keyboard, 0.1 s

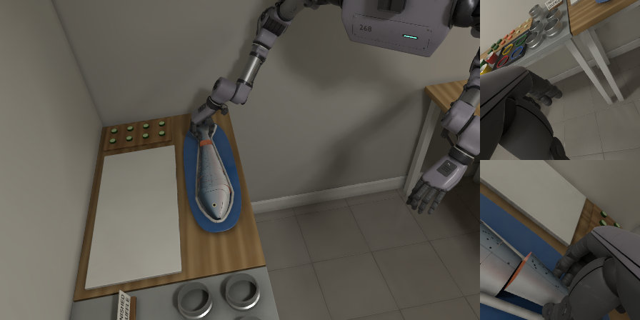R -225 979 1219, -1 100 1, -99 -1 -15, 29, tips 15 23 124, 22 67 126, 5 67 126, -12 43 56, -28 40 51. L 479 877 749, 0 100 0, 88 0 48, 96, tips 15 12 123, 26 -105 124, 5 -106 125, -16 -106 122, -40 -102 103. Base. Camera 1027, -5 68 73, 100 8 0

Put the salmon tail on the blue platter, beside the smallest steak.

R> f3 s1 x15
